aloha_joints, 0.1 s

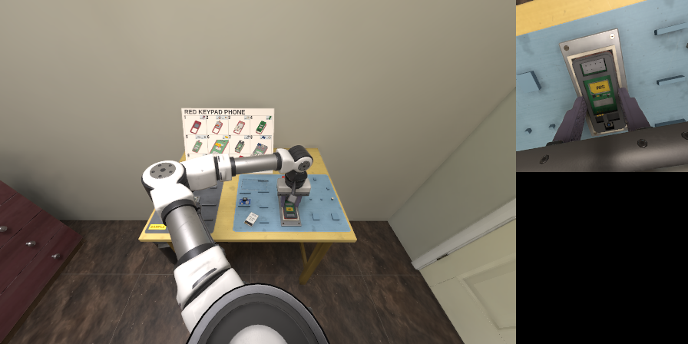R joints -42 93 93 117 89 86 106, 661 -124 35, 0 0 -100, 0 100 0, 45. Torso joints 588. Base. Head 0 43. Camera 253 0 585, 73 0 -68, 0 -100 0
[-0.727, 1.624, 1.630, 2.034, 1.553, 1.493, 1.841, 0.41, 0.588, 0.000, 0.000, 0.000, 0.000, 0.751]

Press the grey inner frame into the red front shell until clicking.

[-0.726, 1.619, 1.638, 2.033, 1.559, 1.489, 1.842, 0.39, 0.588, 0.000, 0.000, 0.000, 0.000, 0.751]
